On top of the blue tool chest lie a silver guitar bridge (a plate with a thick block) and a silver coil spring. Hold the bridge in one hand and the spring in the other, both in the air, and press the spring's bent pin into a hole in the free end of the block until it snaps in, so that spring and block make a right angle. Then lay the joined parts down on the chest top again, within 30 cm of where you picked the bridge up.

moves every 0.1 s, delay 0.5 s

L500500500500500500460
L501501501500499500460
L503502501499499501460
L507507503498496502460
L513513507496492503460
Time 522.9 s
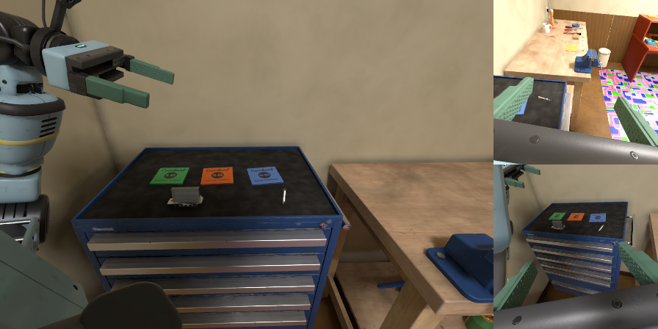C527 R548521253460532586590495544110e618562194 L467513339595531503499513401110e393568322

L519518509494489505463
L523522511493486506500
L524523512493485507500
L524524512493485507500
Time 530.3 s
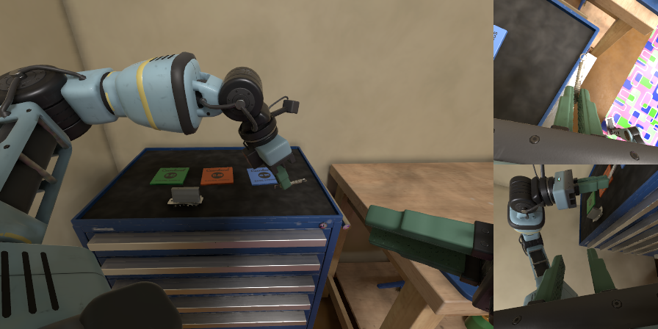C527 R534542293427520565542589520032e599590216 L521563346542590514533499406008e421518333

R494508516493499512500 L495491484500518500500
R496505511495499508500 L495491485500517500500
R499503506497500504500 L495492485500517500500
R500501503 L495492484500518500500e501504502
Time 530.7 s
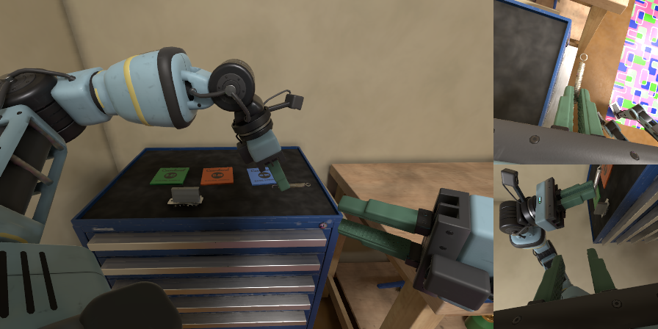C527 R531546302422511562520598507032e591596219 L519560339545589502506499400008e419519333

L495492484500518500500
L495492484499518500500
L495492485499517500500
L495493486500515500500
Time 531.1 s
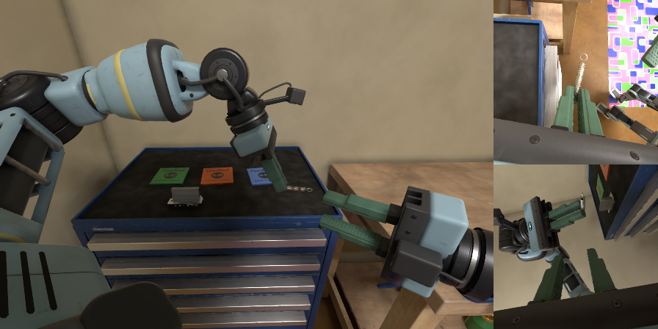C527 R529549308420505560504600498032e585599222 L517556332545589490480500402008e417520333

L496494489500513500500
L497496493500509500500
L499498496500504500500
hold
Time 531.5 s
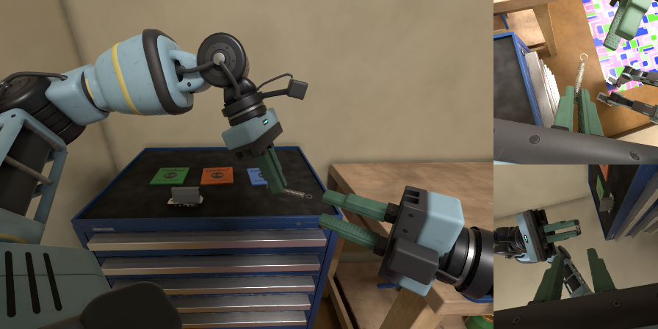C527 R529549309421505561504600497032e585600222 L514552325541589478454500411008e417521333

hold
hold
R496500503
R490500506
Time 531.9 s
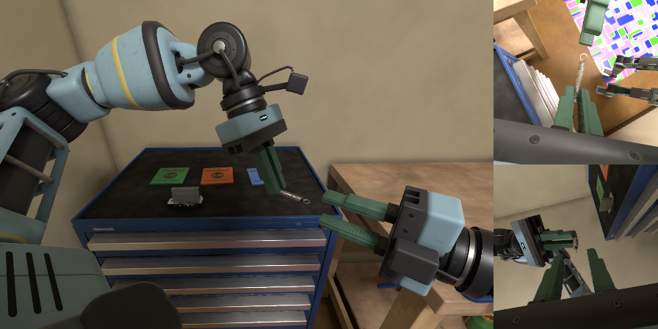C527 R529549309421505561504600497032e585600222 L513550321537589472440500420008e418520333

R484500511
R480501514
R480501514
R483501512
R489501509
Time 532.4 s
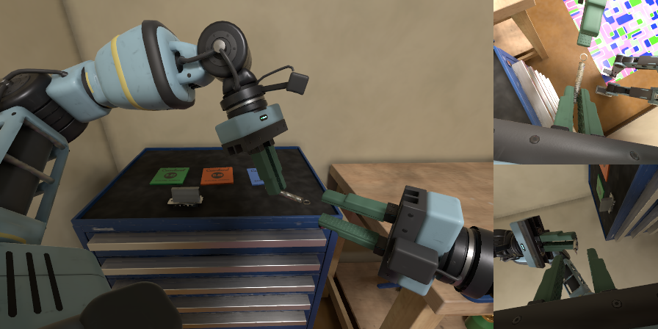C527 R528549309421505561504600497032e585599223 L513550321537589472440500420008e418520333

R494501505
hold
hold
R500499500500500500468
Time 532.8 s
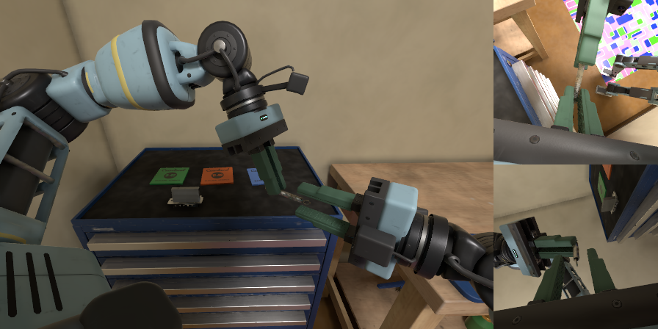C527 R520549315420505560504600497032e580598228 L513550321537589472440500420008e419520333

L500500500500501500500
R500500500
hold
hold
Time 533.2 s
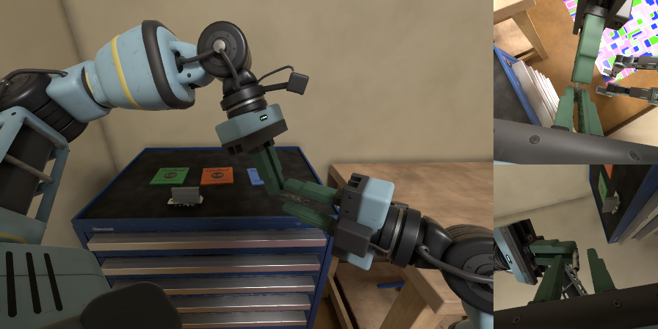C527 R517550317421505561504600497032e578598230 L513550321537589472440500420008e418520333

hold
hold
hold
L500500500500500500514
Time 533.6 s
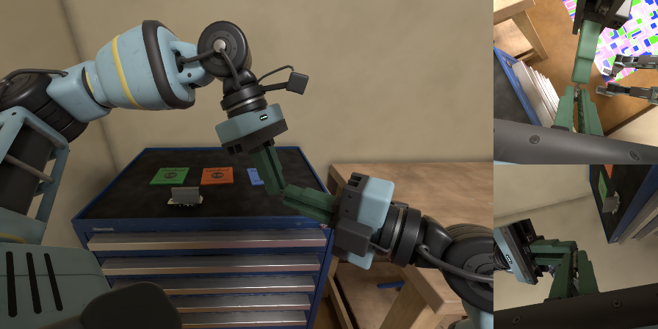C527 R517549317421505560504600497008e578597230 L513550321537589472439500421008e419520333

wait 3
L498498501500500500540
L496493503500500500540
L492487507500499500540
L486481511500497500540
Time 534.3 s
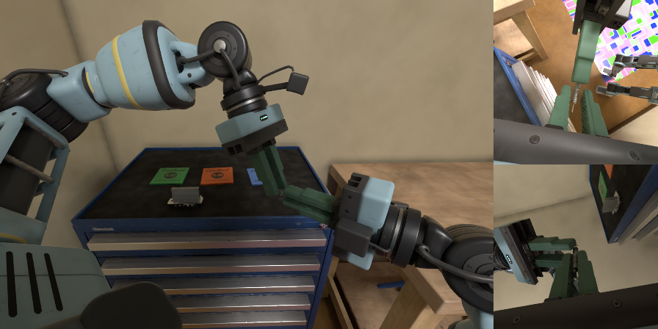C527 R517550317421505561504600497007e578597230 L513550321537589472439500421021e419520333

L484484512500494500540
L486494511500490500500
L488502511500486500500
L489506511500483500500
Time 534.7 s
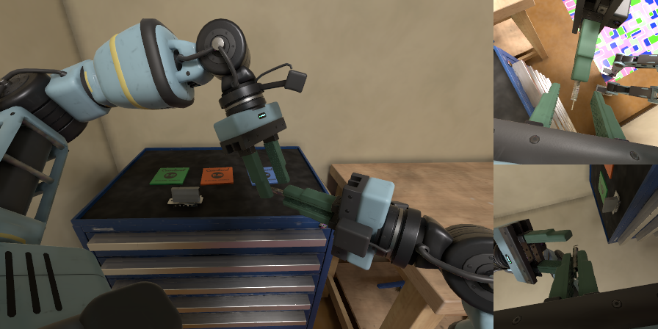C528 R516550316421505561504600497007e577598228 L511549320536589471438500421050e418521333

L488508511500481500500
L488508511500481500500
L488508511500482501500e488514498
L488508511500482501500
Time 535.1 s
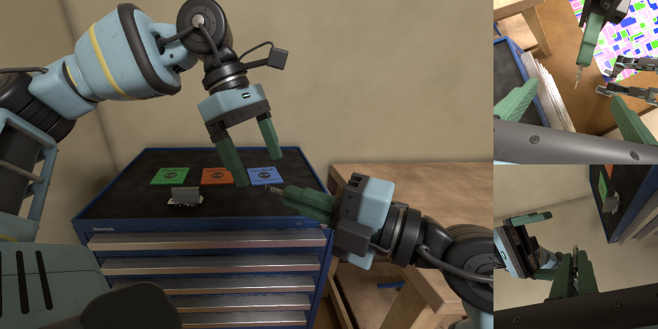C527 R517549317421505561504600497007e578597230 L506543326539589475447500415102e413520331

L488509511500481500500
L487508511500482500500
L487508511500482500500
L487509511500481501500
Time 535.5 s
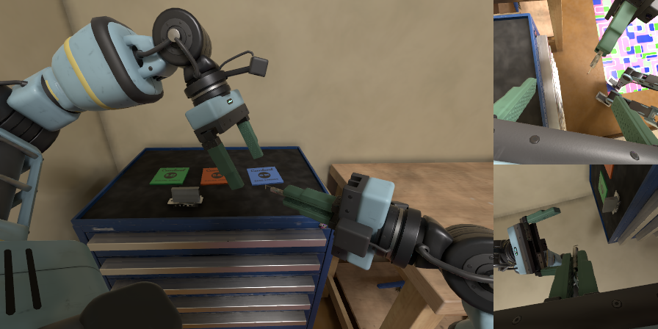C527 R517549317421505560504600497007e578597230 L501546331544589487472500404102e406525329

L487508511500481501500
L487508511500482500500
L487508511500482500500
L487508511500482500500
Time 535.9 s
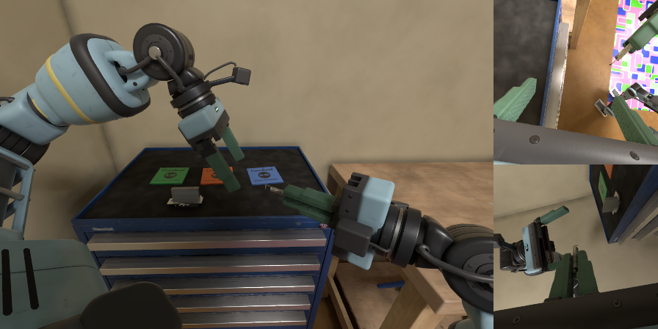C528 R516550316421505561504600497007e577598228 L495550335546589499498499400102e400532328

L487508511500482500500
L486508511500482501500
L486508511500482501500
L486508510500481500500
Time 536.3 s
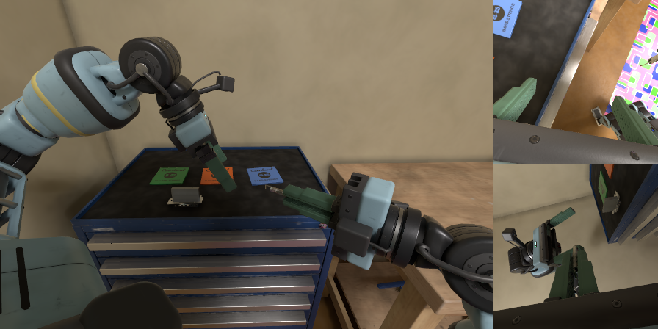C528 R516550316421505561504600497007e577598228 L489554340544589511526499404102e396537326

L486508510500481500500
L486508511500482500500
L486509511500482501500
L486509510500481501500
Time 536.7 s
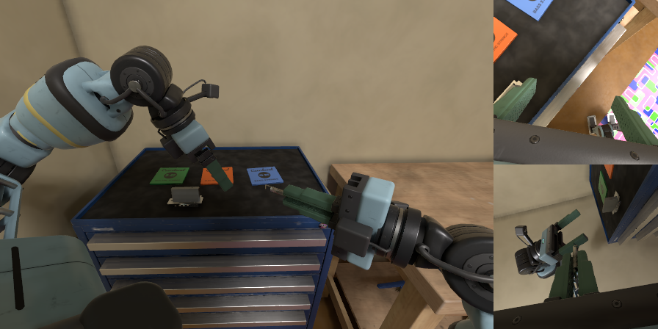C527 R517549317421505561504600497007e578597230 L483557346537589524556499417102e393541324

L486508510500482500500
L485508510500482500500
L485508510500482500500
L486508509500481500500
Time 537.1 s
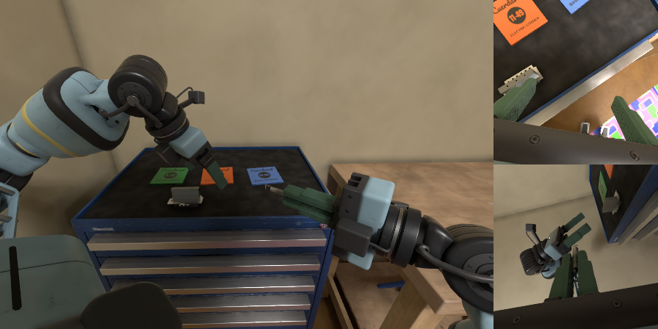C527 R517549317421505561504600497007e578597230 L477561350529590534577499436102e391544323

L485508509500481501500
L485508509500482501500
L486508509500483500500
L488507508500484500500
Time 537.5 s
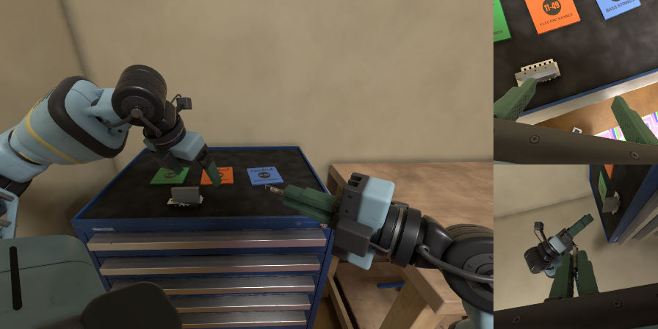C528 R516550316421505561504600497007e577598228 L471565354520590539590499456102e390546323

L491505506500488500500
L495503503500494501500
L498502501500497500500
L499501500500499500500
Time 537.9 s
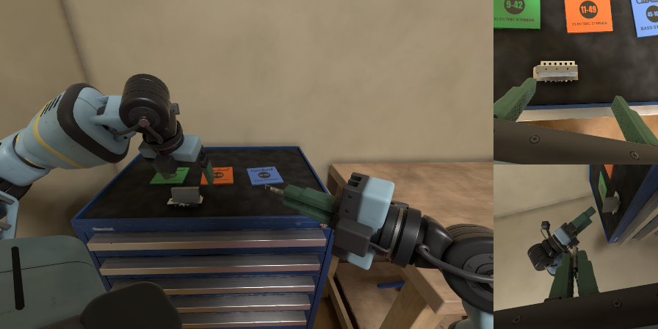C528 R516550316421505561504600497007e577598228 L464569358506590543599500486102e390548323

L500500500
hold
hold
L498505504
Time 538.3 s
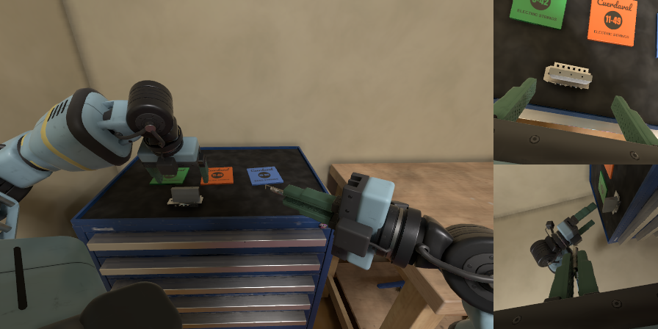C528 R516550316421505561504600497007e577598228 L460571360500590544600500501102e390548323

L497513509
R500500500 L495523514500499500500
L495529517
L496529513
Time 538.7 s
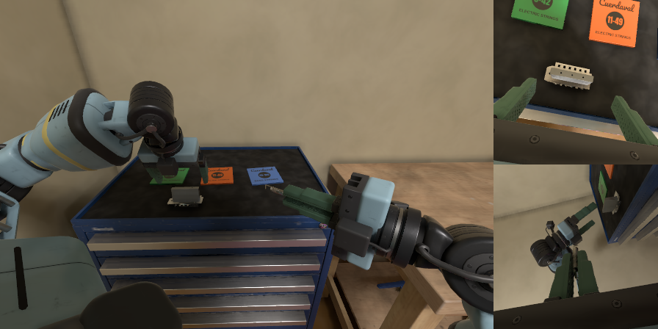C527 R517549317421505561504600497007e578597230 L460570361499590543600500503102e390547322

L499524508
L500516504
L500508502
L500504500
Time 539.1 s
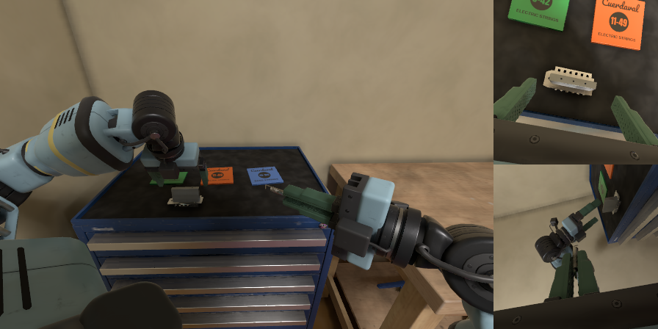C527 R517549317421505561504600497007e578597230 L459576364499590543600500503102e389550322

hold
L500500500
L500500500500500500460
L500500500500500500460
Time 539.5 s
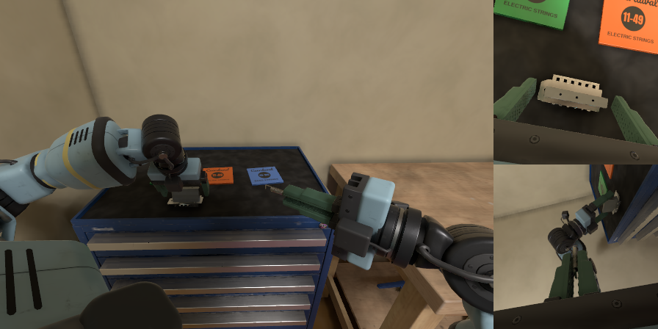C527 R517549317421505561504600497007e578597230 L458586369498590543600500503102e388553320

L500500500500500500460
L500500500500500500460
L500500500500500500490
L500500500500500500490
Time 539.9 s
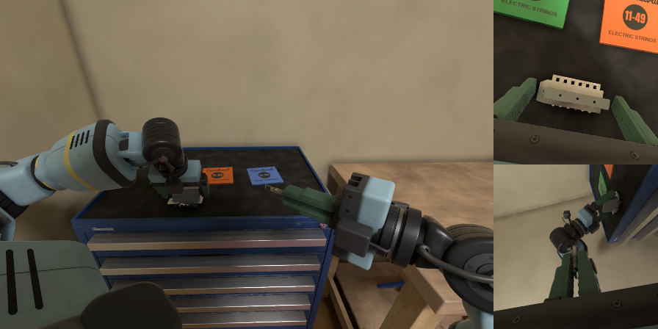C527 R517549317421505561504600497007e578597230 L458587369499590544600500503102e388554320

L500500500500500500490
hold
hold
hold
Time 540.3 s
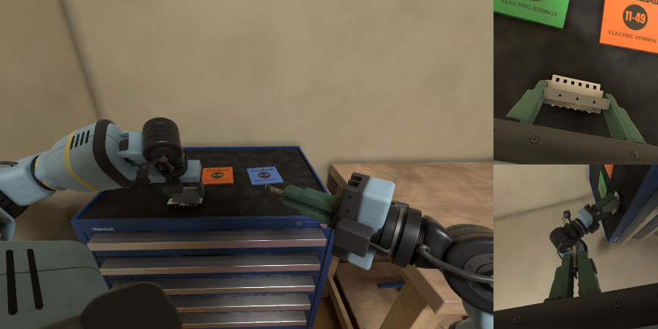C527 R517549317421505561504600497007e578597230 L458587369499590544600500503074e388554320

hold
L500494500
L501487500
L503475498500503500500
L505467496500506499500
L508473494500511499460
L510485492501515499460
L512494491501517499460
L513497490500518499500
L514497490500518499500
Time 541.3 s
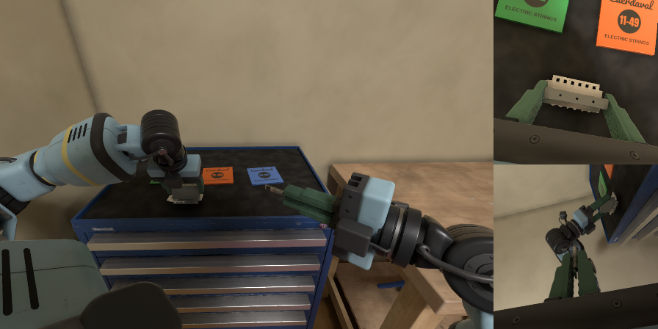C527 R517549317421505561504600497007e578597230 L459582368499590543600500502075e389552321

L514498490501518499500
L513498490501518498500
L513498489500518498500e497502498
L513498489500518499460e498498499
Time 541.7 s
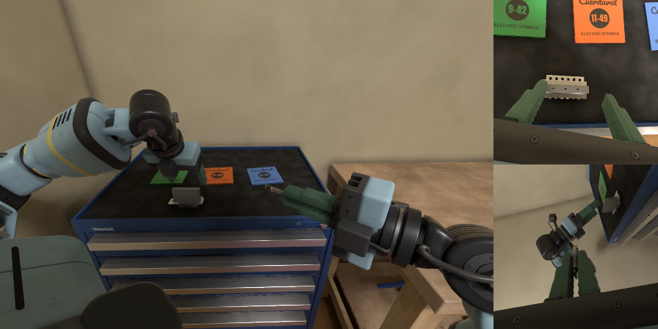C527 R517549317421505560504600497007e578597230 L463574365510590543598498481075e389551321

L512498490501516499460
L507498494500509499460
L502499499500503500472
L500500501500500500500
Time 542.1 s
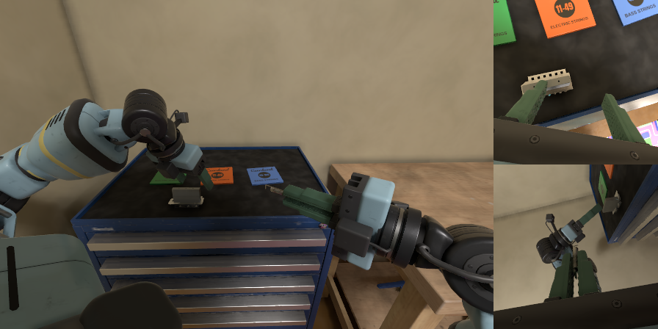C528 R516550316421505561504600497007e577598228 L469574360523589539589497454071e387554321

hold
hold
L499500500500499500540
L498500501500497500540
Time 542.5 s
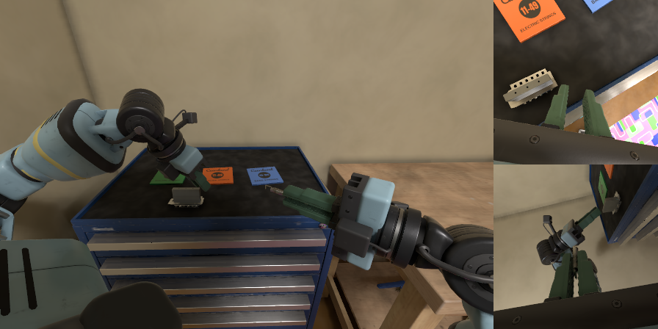C528 R516550316421505561504600497007e577598228 L473573356533588534577496436014e387554320

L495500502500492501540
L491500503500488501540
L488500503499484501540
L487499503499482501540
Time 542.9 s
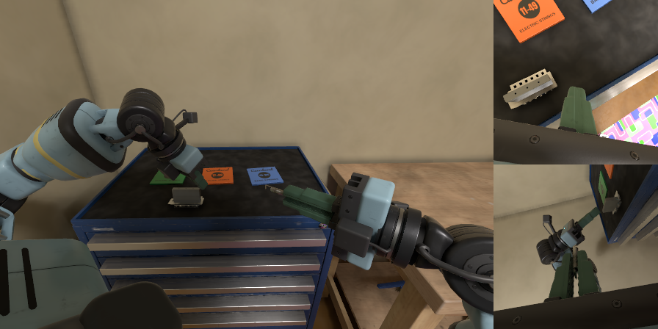C527 R517549317421505561504600497007e578597230 L474572357532588534577496437000e387553320

L487499503500481501540
L486500504500481501528
L486500503499481502500
L486500503499482502500
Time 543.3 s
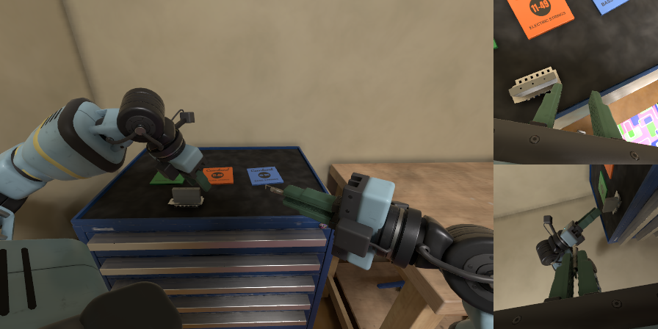C527 R517549317421505561504600497007e578597230 L471572358528589537584497445045e388553320

L488500502499484501500
L490500502500486501500
L493500502500490501500
L496500501500495501500
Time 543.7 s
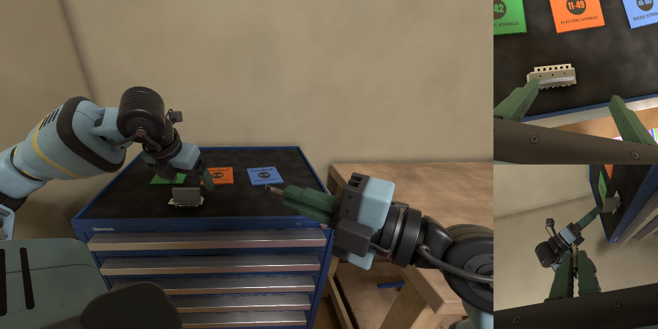C527 R517549317421505561504600497007e578597230 L465572359515589542596498471101e388552320

hold
hold
hold
L500506505
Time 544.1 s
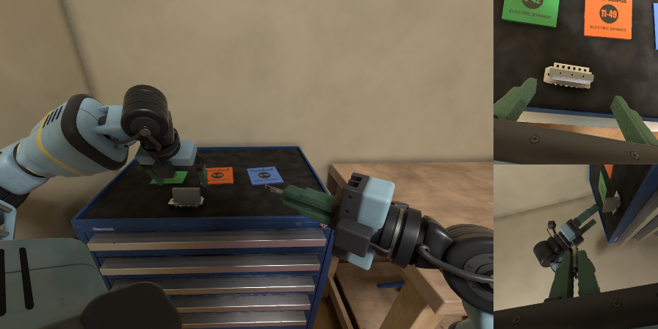C527 R517549317421505561504600497007e578597230 L460572360502590544600499496101e389550321

L500513510
L499522514
L499528516
L500527512
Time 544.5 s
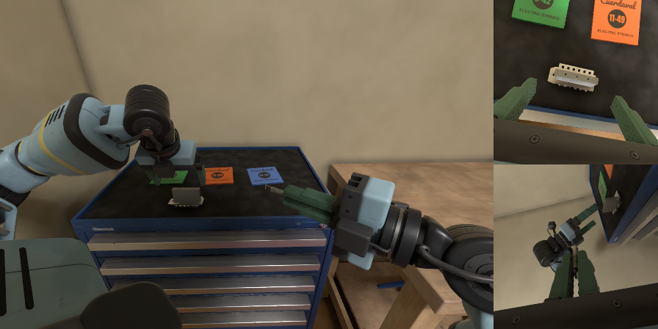C527 R517549317421505561504600497007e578597230 L459572360500590544600500500101e389550321

L500521507
L500514503
L500507501
L500503500
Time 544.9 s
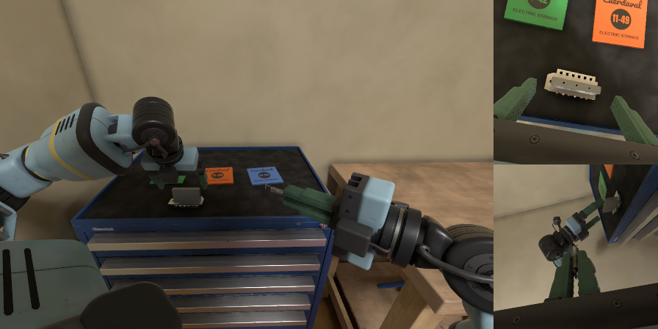C527 R517549317421505561504600497007e578597230 L459579365500590543600500500101e389551321

L500501500
hold
L500500500499500500460
L500500500500500500460
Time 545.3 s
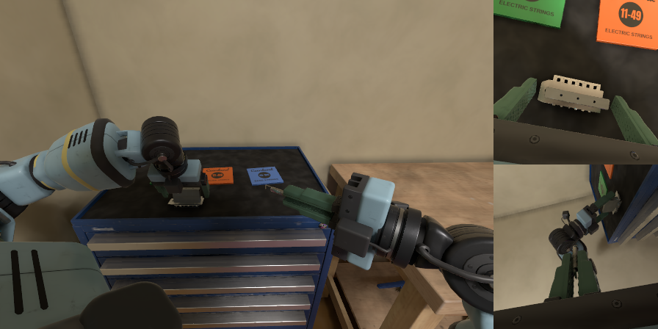C527 R517549317421505561504600497007e578597230 L459587368500590544600500500101e388553320

L500500500500500500460
L500500500500500500460
L500500500500500500490
L500500500500500500490
L500499500500500500490
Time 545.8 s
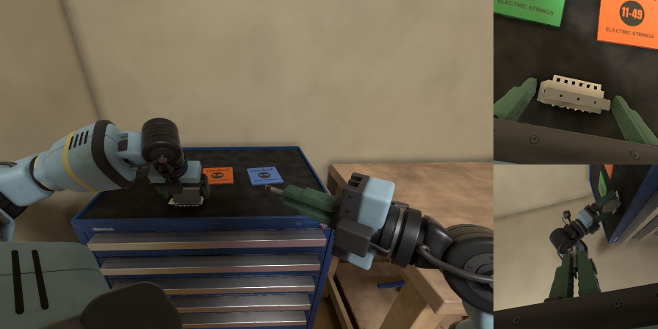C527 R517549317421505561504600497007e578597230 L459588368500590543600500500098e388554320

L500497500
L500490500
L500481500
L501477500
L501475499
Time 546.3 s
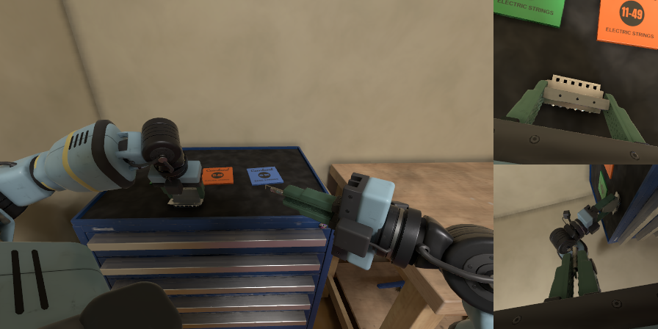C527 R517549317421505561504600497007e578597230 L459587368500590543600500500074e388554320

L500479500
L500487500
L500494500
hold
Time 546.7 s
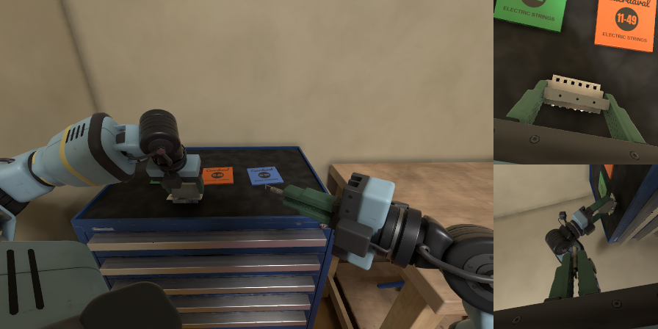C527 R517549317421505561504600497007e578597230 L459582368500590543600500500074e388553320

hold
hold
L501499499500501500500
L502499498500503500500
